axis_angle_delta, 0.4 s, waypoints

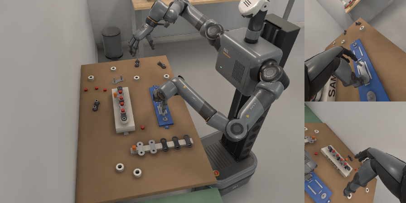R 515 -265 319, 0 0 -100, 100 0 0, 96, tips 17 -13 122, 29 106 124, 6 107 125, -18 107 121. L 490 -98 57, 3 -2 -100, 12 99 -1, 41, tips 17 -7 124, 27 -85 125, 6 -45 64, -14 -43 57. Base. Camera 938 768 1012, -30 -66 -69, -90 43 -2

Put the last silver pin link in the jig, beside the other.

right position: 0.0 0.0 0.0
left position: 0.0 0.0 3.1; rotation: 1.00 -0.08 -0.02 0.1; gripper: 4.5; thumb: 0.0 0.3 0.0; index: 0.1 -0.3 0.0; middle: 0.0 0.1 1.0; ring: 0.0 0.3 0.8
